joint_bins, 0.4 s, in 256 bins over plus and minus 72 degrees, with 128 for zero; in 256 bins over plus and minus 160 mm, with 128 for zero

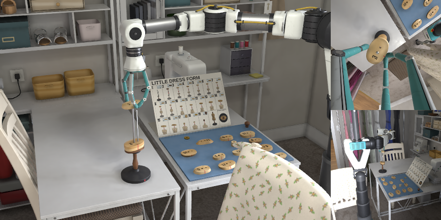R joints 92 44 -96 45 -85 88 69, 678 -404 1102, 0 2 -100, -38 93 2, 36, tips 0 -63 199, 4 2 200, -4 2 200. Torso joints 513. Base. Camera 1037 1018 1698, -29 -87 -39, -95 32 -1

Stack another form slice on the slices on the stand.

124 128 128 128 128 124 128 56 128 128 128 128 128 128 128 128 128 128 128 128 128
